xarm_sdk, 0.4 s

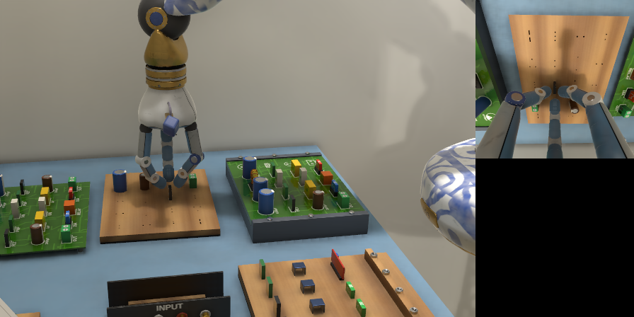R 604 -80 47, 1 0 -100, 89 -46 0, 14, tips 0 -15 147, 13 7 147, -13 8 147. Base. Camera 604 848 455, -11 -92 -38, -99 11 1
arm.set_servo_cartesian([604.2, -79.5, 46.9, 179.7, -0.1, 62.7])
arm.set_gripper_position(83)
arm.move_thumb(0.0, -15.1, 146.8)
arm.move_index(12.8, 7.5, 146.8)
arm.move_middle(-12.8, 7.6, 146.6)
base.move(0.0, 0.0, 0.0)

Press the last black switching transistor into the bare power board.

arm.set_servo_cartesian([603.9, -79.3, 33.6, 179.7, -0.2, 62.7])
arm.set_gripper_position(15)
arm.move_thumb(0.0, -8.4, 146.8)
arm.move_index(7.8, 4.5, 146.8)
arm.move_middle(-8.8, 4.6, 146.6)
base.move(-0.1, 0.1, 0.0)
